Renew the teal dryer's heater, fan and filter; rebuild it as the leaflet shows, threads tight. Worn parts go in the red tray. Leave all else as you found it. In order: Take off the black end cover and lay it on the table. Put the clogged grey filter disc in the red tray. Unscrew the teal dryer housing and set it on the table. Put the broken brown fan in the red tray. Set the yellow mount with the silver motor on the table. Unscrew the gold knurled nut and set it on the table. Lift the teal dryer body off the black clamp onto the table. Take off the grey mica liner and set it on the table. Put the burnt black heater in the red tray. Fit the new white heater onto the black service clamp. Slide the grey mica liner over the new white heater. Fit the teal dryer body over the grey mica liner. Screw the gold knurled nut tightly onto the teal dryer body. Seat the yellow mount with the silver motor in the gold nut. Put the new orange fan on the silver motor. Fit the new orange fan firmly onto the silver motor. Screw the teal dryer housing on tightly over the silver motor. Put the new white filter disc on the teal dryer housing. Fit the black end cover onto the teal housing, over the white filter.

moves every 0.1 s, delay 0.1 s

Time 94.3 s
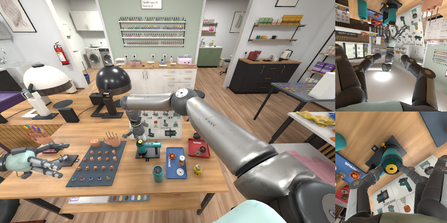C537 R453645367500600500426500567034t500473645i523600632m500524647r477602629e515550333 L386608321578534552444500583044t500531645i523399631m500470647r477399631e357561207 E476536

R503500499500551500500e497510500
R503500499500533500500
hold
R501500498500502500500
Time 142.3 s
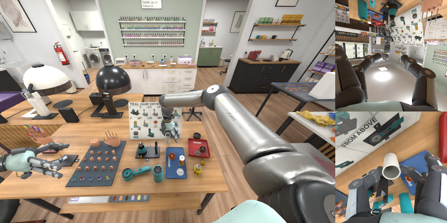C537 R498657389500600499591499458031t500475643i523578645m500524645r477579645e546551341 L386608320578534552444500583044t500531645i523399631m500470647r477399631e357561206 E476536

R502514499
R502508499
hold
R501499499500499500500
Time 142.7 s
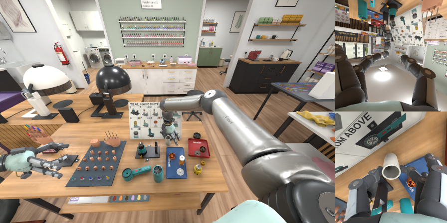C537 R498662389500600500591500458031t500475643i523578645m500524645r477579645e545556341 L386608320578534552444500583044t500531645i523399631m500470647r477399631e357561206 E476536

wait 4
Rt500520493m500469487
Rt500501500m500499500
Rt500499500m500500501
R502499499
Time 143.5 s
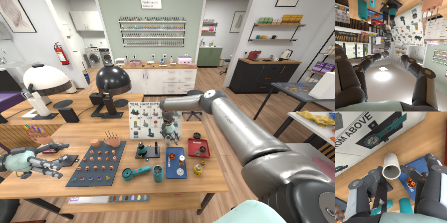C537 R498662389501600500591499459035t500474644i523578645m500526646r477579645e544556341 L386608321578534552444500583044t500531645i523399631m500470647r477399631e357561206 E476536

Rt500499500m500499500
Rm500499499
Rt500496500i500502499m500504499r500502499
R501498499t500491500i500512494m500509499r500512493
R501491499t500490500i500517491m500509500r500517489
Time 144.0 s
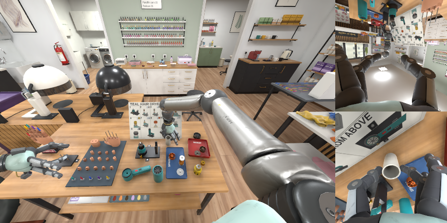C537 R498662389500600500591499459038t500472644i523578645m500527646r477580645e545555341 L386608320578534552444500583044t500531645i523399631m500470647r477399631e357561206 E476536

R500482499t500494501i500516490m500505501r500516489
R497474497500502500500i500512491r500511492
R491469494500506500500i500508493r500508494
R477470488500514500500i500507495r500505496
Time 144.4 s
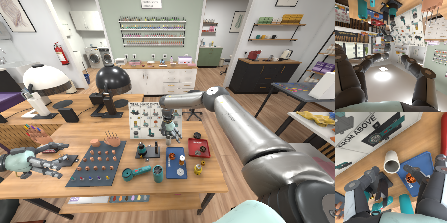C537 R498657389500600500591500458054t500464644i523594636m500535646r477596635e546551341 L386608320578534552444500583044t500531645i523399631m500470647r477399631e357561206 E476536

R464474482500521500500
R456480478500525500500r500501499
R454484478500527500500
R452488476500528500500e460497492
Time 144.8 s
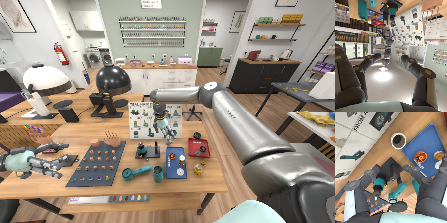C537 R483644382500600500575500434054t500463645i523602629m500535647r477602630e540547340 L386608321578534552444500583044t500531645i523399631m500470647r477399631e357561206 E476536

R453491476500528500500r500502498e459497490
R454494477501528500500e457497487
R459499479501526500500
R469505484501519500500
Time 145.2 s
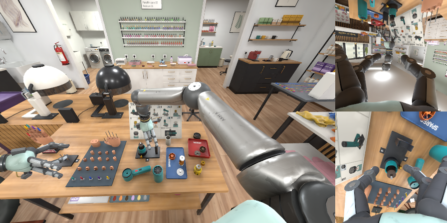C537 R465641373500600500546500411054t500463645i523602629m500535647r477601631e524546336 L386608321578534552444500583044t500531645i523399631m500470647r477399631e357561206 E476536

R482513490500512500500
R493520495
R500522499
R502522499500500501500
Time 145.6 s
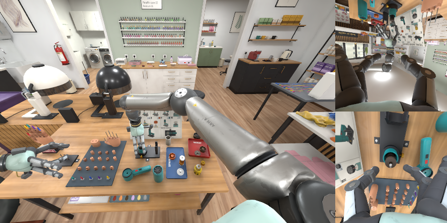C537 R453646367501600500522500402054t500463645i523602629m500535647r477601631e514551332 L386608321578534552444500583044t500531645i523399631m500470647r477399631e358561207 E476536

R502518499
R502510499
hold
hold
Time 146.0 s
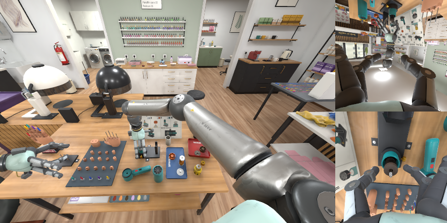C537 R453654367500600500522500402054t500463645i523602629m500535647r477601631e513556332 L386608321578534552444500583044t500531645i523399631m500470647r477399631e357561206 E476536

hold
Rt500502500m500498500r500502498
Rt500505500m500495500
Rt500509500m500491500
Rt500511500m500489500r500502498
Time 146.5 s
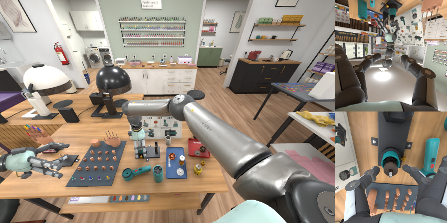C537 R453654367500600500522500402049t500466645i523602629m500532647r477601631e514556332 L386608321578534552444500583044t500531645i523399631m500470647r477399631e357561207 E476536

Rt500512500m500488500
Rt500506499m500492498r500502498
Rt500521493i500496503m500470487r500499500
Rt500511496i500499501m500484494r500502498
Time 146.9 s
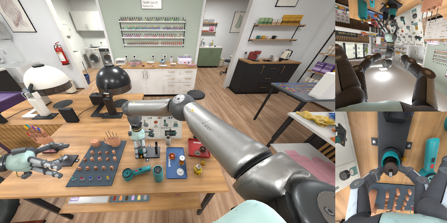C537 R453654367500600500522500402028t500476645i523602630m500521646r477600632e514556332 L386608321578534552444500583044t500531645i523399631m500470647r477399631e357561207 E476536

Rt500527488i500495504m500463480r500499500
Rt500540476i500494505m500447460r500498501
R501498499t500542473m500445454r500496503
R501489499i500494505r500496503
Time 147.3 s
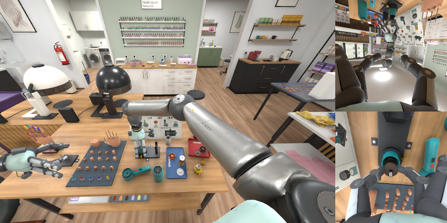C537 R453654367500600500522500402024t500478644i523596634m500519645r477594637e514556332 L386608321578534552444500583044t500531645i523399631m500470647r477399631e357561207 E476536

R502479499t500540475i500493505m500445455r500498502
R502471499r500499501
R502468499
R501467499i500496503m500444454r500499500e498476497
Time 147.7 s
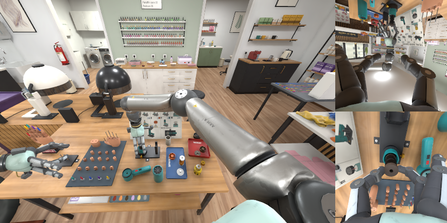C537 R453645367500600500522500402023t500479643i523589640m500520645r477590639e515551333 L386608321578534552444500583044t500531645i523399631m500470647r477399631e357561206 E476536

R501467499i500495503e498474496
R502467499i500497502e496477495
R504470499i500500499e497478495
R512477501i500500499e507482499
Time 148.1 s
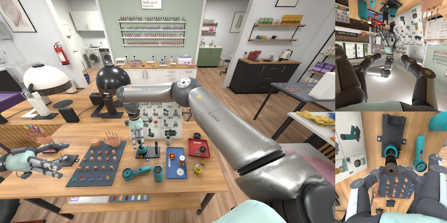C537 R453631367500600500522500403023t500479643i523585642m500520645r477585643e516541332 L386608321578534552444500583044t500531645i523399631m500470647r477399631e357561207 E476536

R523485503500501500500i500499500e519488505
R538494505i500495503e532492510
R548500507500502500500i500494503
R553505508
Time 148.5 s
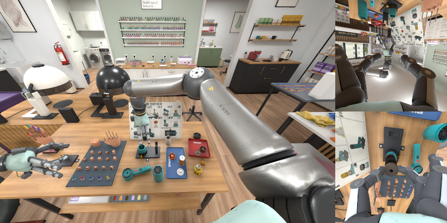C537 R464626369500600500521500402023t500479643i523583643m500520645r477584643e525534334 L386608321578534552444500583044t500531645i523399631m500470647r477399631e358561207 E476536

R553507508499502500500
R552508507i500498501
R554510507500502500500
R553510508500502500500
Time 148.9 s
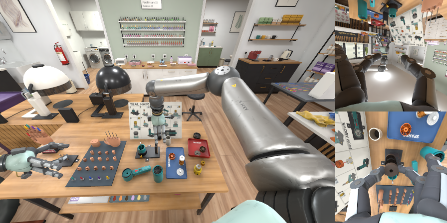C537 R486629373500600500519500402023t500479643i523579645m500520645r477584643e546534338 L386608321578534552444500583044t500531645i523399631m500470647r477399631e357561206 E476536

R553511508
R552512507500502500500
R553514507
R552514508500502500500
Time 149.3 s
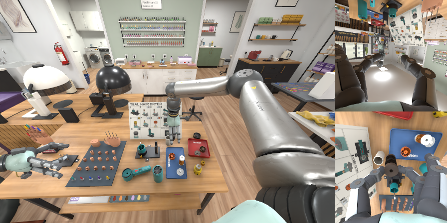C537 R509635377500600500515500401023t500479643i523578645m500520645r477584643e565536338 L386608321578534552444500583044t500531645i523399631m500470647r477399631e357561206 E476536

R552514508
R551515507500502499500
R551516507
R548516507500502500500
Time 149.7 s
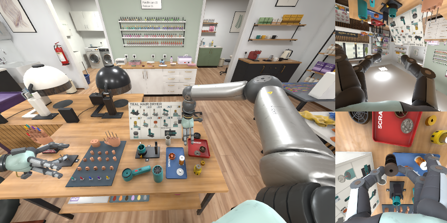C537 R531641381500600500513500401023t500479643i523578645m500520645r477584643e580540335 L386608321578534552444500583044t500531645i523399631m500470647r477399631e357561207 E476536

R544516506
R535516504e515514495
R524514503e510514497
R513508501e504508499
